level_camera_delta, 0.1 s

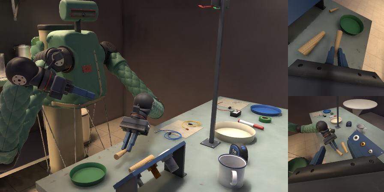R -190 224 804, 82 44 37, 48 -16 -86, 70. L -65 456 869, -32 67 -67, -91 -1 42, 12. Camera 501, 0 27 96, 100 0 0

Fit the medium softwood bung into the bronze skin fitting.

R523538505503487507486 L503453509491514506497
